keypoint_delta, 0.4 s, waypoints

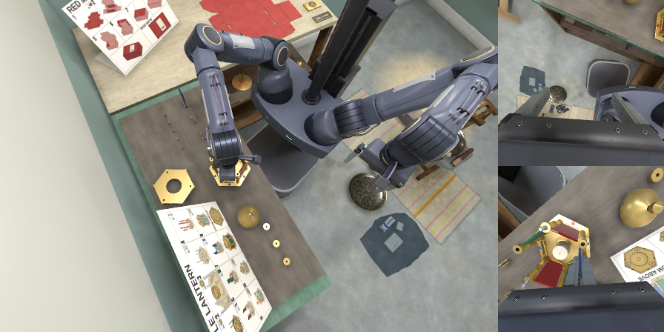R -31 773 251, 0 100 0, 0 0 -100, 3. L 363 603 197, 0 100 0, -71 0 71, 110. Base. Camera 908, 5 94 33, 100 -5 0

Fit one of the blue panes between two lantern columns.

R499504494500500504500500495 L500500500 B500500500
